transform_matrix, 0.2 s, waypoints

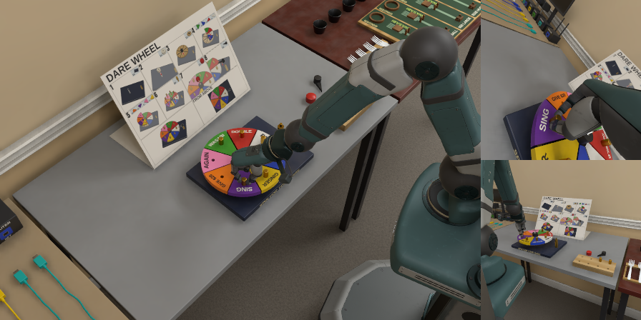R 545 122 86, 8 2 -100, 97 21 8, 1, tips 15 35 124, 16 57 125, 7 45 63. Base. Camera 158 861 1224, 29 -55 -78, -88 -47 -1
matrix: -0.215 0.973 0.082 0.545 0.977 0.214 0.018 0.122 0.000 0.084 -0.996 0.086; gripper: 0.001; thumb: 0.015 0.035 0.124; index: 0.016 0.057 0.125; middle: 0.007 0.045 0.063
base: 0.000 0.000 0.000

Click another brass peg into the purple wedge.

matrix: -0.215 0.973 0.083 0.546 0.977 0.214 0.017 0.122 -0.001 0.085 -0.996 0.091; gripper: 0.002; thumb: 0.015 0.032 0.124; index: 0.016 0.059 0.125; middle: 0.007 0.044 0.063
